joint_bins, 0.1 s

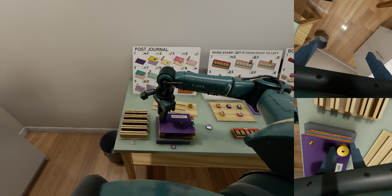R joints 66 53 -74 107 -106 90 -39, 437 -240 91, 1 -1 -100, 100 2 1, 30. L joints 0 125 27 112 -47 98 -147, 321 329 415, 0 0 -100, 0 100 0, 110. Torso joints 406. Base. Head -22 42. Camera 107 -31 541, 69 -28 -67, -37 -93 0

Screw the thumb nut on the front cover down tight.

133 129 122 128 130 124 87 71 128 128 128 128 128 128 128 255 128 128 128 128 128 128
